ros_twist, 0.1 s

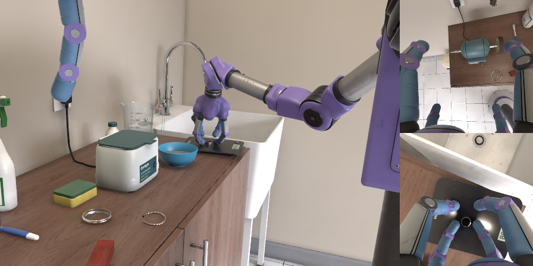R 669 -669 43, 17 -30 -94, -94 23 -24, 48, tips 0 -34 178, 35 0 179, 1 34 178, -35 -1 178. L 471 415 425, 49 18 -85, 64 -74 21, 195, tips 0 110 179, 110 0 179, 0 -110 179, -110 0 179. Camera 95 673 442, 40 -88 -26, -90 -43 5

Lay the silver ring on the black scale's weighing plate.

right_twist: {linear: {x: 0.000, y: 0.000, z: 0.000}, angular: {x: 0.00, y: 0.00, z: 0.00}}
right_gripper: {position: 0.076}
right_thumb: {thumb_x: 0.000, thumb_y: -0.010, thumb_z: 0.000}
right_index: {index_x: 0.000, index_y: 0.000, index_z: 0.000}
right_middle: {middle_x: -0.003, middle_y: 0.015, middle_z: 0.003}
right_ring: {ring_x: -0.012, ring_y: 0.002, ring_z: 0.003}
left_twist: {linear: {x: 0.000, y: 0.000, z: 0.000}, angular: {x: 0.00, y: 0.00, z: 0.00}}
left_gripper: {position: 0.195}
left_thumb: {thumb_x: 0.000, thumb_y: 0.000, thumb_z: 0.000}
left_index: {index_x: 0.000, index_y: 0.000, index_z: 0.000}
left_middle: {middle_x: 0.000, middle_y: 0.000, middle_z: 0.000}
left_ring: {ring_x: 0.000, ring_y: 0.000, ring_z: 0.000}
